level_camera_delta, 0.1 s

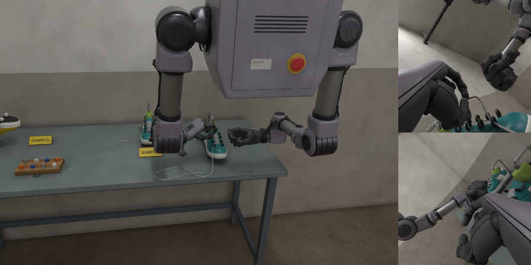R 155 544 1062, -63 6 -78, -78 -7 62, 6, tips 16 31 108, 22 61 110, 5 43 74, -11 40 66, -27 37 59. L 85 563 1175, 85 35 39, -38 93 -1, 0, tips 16 -39 108, 21 -50 110, 5 -45 63, -12 -43 56, -28 -40 51. Base. Camera 1496, 1 43 90, 100 -3 0

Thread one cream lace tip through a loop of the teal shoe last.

R499501505539505518499t500500499i500500500m500500500r500500499l499500500 L504494501499507495501t501495498i499505497m500500500r500500500l500500500 B500500500
